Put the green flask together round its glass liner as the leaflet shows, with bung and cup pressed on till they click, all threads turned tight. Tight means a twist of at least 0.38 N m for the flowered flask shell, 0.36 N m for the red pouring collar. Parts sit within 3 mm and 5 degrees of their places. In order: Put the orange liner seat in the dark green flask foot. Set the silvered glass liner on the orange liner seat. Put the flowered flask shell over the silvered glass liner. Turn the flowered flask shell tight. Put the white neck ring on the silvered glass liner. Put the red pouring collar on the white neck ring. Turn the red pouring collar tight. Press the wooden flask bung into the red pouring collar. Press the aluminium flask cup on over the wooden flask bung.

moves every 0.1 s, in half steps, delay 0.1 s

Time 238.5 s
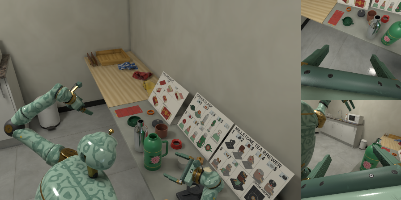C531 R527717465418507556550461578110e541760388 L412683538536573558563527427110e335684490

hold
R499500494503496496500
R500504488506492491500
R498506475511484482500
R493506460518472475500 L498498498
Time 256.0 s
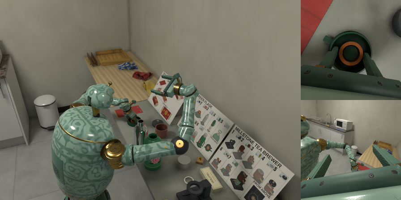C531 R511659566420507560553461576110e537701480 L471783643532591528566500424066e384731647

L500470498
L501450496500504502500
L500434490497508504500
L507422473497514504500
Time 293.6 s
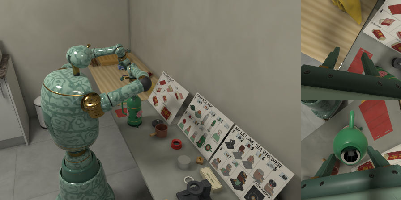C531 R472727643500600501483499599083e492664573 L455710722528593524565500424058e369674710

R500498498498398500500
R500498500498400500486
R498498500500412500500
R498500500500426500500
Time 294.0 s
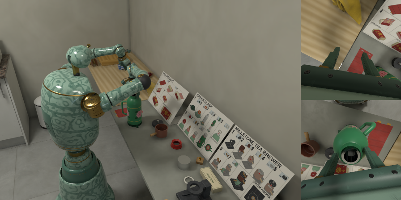C531 R472727643500600501415500553069e491661574 L455710722528593524565500424058e369674710

R500500498500458500500
hold
R500498500500498500500
R498498500500500500488
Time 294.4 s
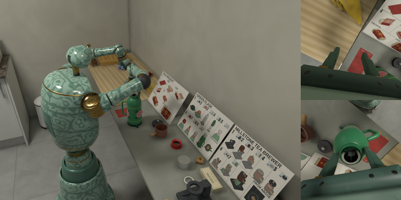C531 R472727643500600501407500536069e490660574 L455710722528593524565500424058e369674710

hold
hold
R498500500500500500497
R498500500500500500490
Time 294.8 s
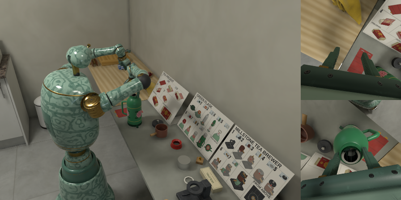C531 R472727643500600501407500536057e490660574 L455710722528593524565500424058e369674710

R498500500500500500490
R498500500500500500490
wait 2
R500504500500516500500
R500508500500538500500
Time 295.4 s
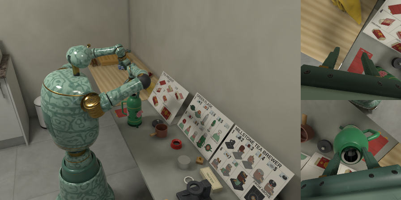C531 R472727643500600501407500538057e490660574 L455710722528593524565500424058e369674710

R500510500500568500500
R500510500500594500500e506520501
R500510500500606500500e509524497
R500510500500608500500
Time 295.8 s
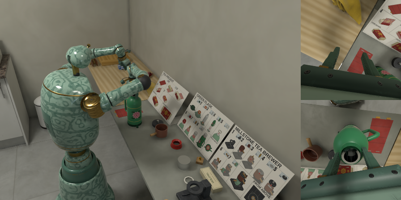C531 R472727643501600501443500582057e491662574 L455710722528593524565500424058e369674710

R500510500500608500500
R500510500500608500500
R500510500500610500500
R500510500502610500500
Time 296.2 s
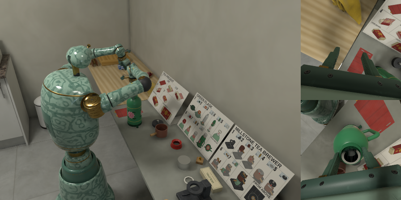C531 R472727642501600500522500598057e492665574 L455710722528593524565500424058e369674710

R500510500502606500500
R500510500502608500500
R500510500502608500500
R500510500500608500500
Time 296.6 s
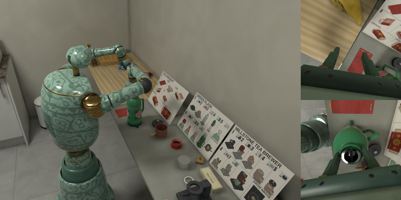C531 R472727642500600500587499550057e492667574 L455710722528593524565500424058e369674710

R500510500500608500500e507532497
R500510500500608500500e507534497
R500510500500608500500
R500510500500608500500
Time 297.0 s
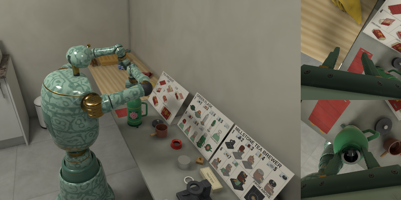C531 R472727642500600500592500461057e494673574 L455710722528593524565500424058e369674710

R500510500500610500500
R500510498500608500500
R500510500500608500500
R500510500500608500500
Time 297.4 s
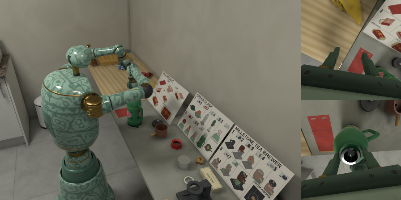C531 R472728642501600500543500410057e494676574 L455710722528593524565500424058e369674710

R500510500502608500500
R500510500502608502500
R500510500502608502500
R500510500502608500500e497538504
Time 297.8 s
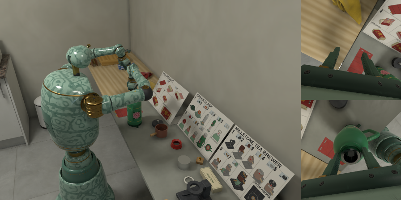C531 R472728642500600500453500412057e494682574 L455710722528593524565500424058e369674710

R500510500500608500500e498540502
R500510500502608500500
R500510500502608500500
R500508500502604500500
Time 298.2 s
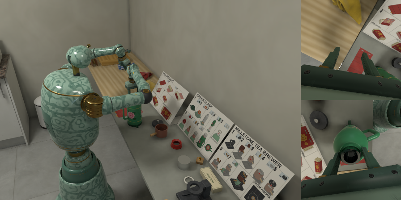C531 R472728642500600500407500464057e493687575 L455710722528593524565500424058e369674710

R500506500500580500500
R500502500500550500500
R500502500500524500500
hold
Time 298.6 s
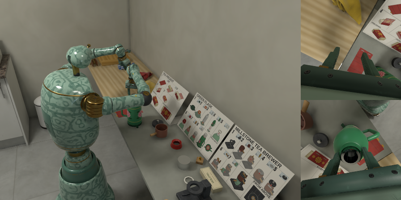C531 R472728642500600500401500515057e493691575 L455710722528593524565500424058e369674710

hold
R500502500500502500526
hold
hold
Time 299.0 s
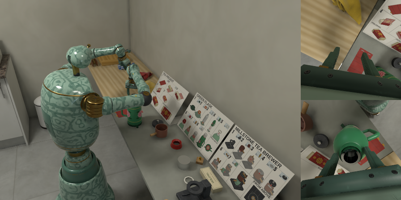C531 R472728642500600500401500517082e493691576 L455710722528593524565500424058e369674710

hold
R498498498502494500500
R498498498500468500500
R500498500500438500500
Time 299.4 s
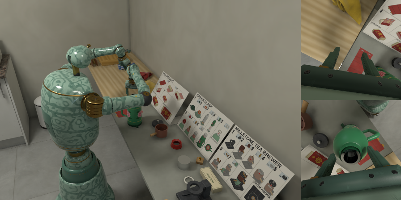C531 R472728642500600500400500506083e493691575 L455710722528593524565500424058e369674710

R500498500500414500500
R500498498500400500500
R500498498500394498500
R498500500500394498500
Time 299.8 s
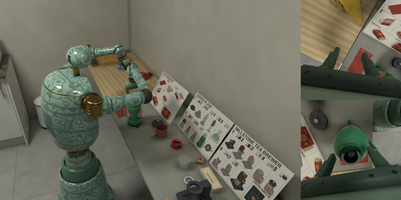C531 R472728642500600500415500447083e493687575 L455710722528593524565500424058e369674710

R498500500500392500500e500482498
R500498498500392500500
R500498498500394500500
R498498500500396500486
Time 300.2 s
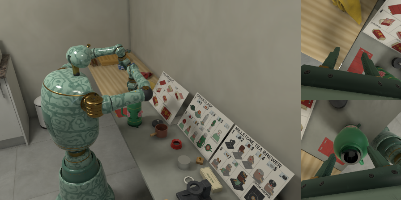C531 R472728642500600500492500400083e494680574 L455710722528593524565500424058e369674710

R498498500500406500500
R500500500500424500500
R500498500500456500500
hold
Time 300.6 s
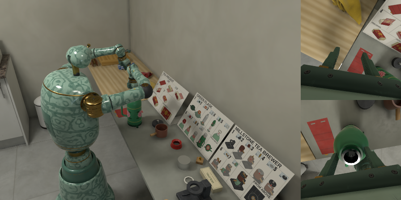C531 R472728642500600500546500411069e494676574 L455710722528593524565500424058e369674710

hold
R498500498502502500488
hold
R500500500500500500500
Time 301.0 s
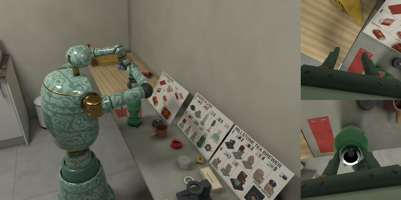C531 R472728642500600501546501411058e494676573 L455710722528593524565500424058e369674710

hold
hold
R500500500500500500490
R500500500500500500490
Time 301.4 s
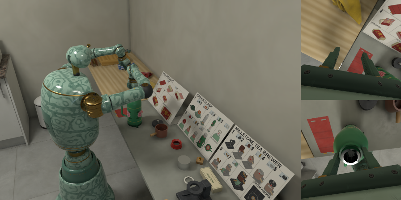C531 R472728642500600501546500411057e494676573 L455710722528593524565500424058e369674710

R500500500500500500490
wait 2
R500502500500540500500
R500502500500580500500
R500502498500592500500
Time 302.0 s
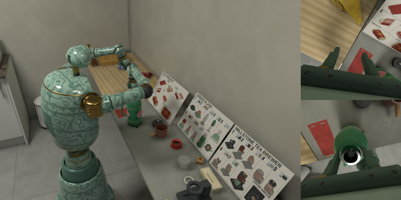C531 R472728642500600500527500404057e494677574 L455710722528593524565500424058e369674710

R500504498500594500500e502530500
R498504498500594500500
R498506500500590500500
R498510500500570500500
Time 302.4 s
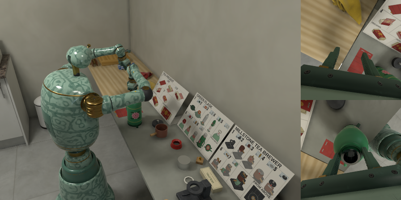C531 R472728642501600500458501409057e494682574 L455710722528593524565500424058e369674710

R498516498502550500500
R498522498502540500500
R498524498500538500500
R498526500500538500500
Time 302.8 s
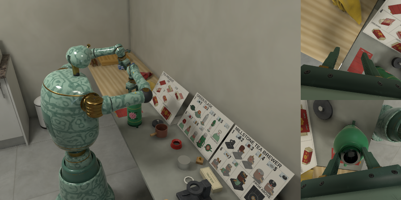C531 R472728642500600501426501432057e494685574 L455710722528593524565500424058e369674710

R498526498500538500500
R498526498500540500500
R498526498500540500500
R498526498500540500500
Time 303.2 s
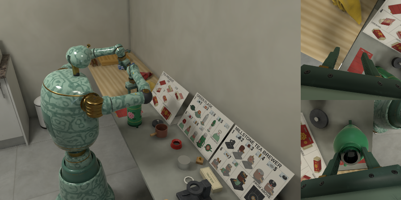C531 R472728642500600501410501456057e494687574 L455710722528593524565500424058e369674710

R498526500498538500500
R500526500498526500500
hold
hold
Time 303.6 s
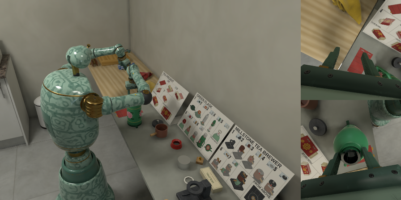C531 R472728642500600501403500474057e493688575 L455710722528593524565500424058e369674710

R500518500500504500500
R500510500500502500500
R498504500
R498500500500500500513
R498498500
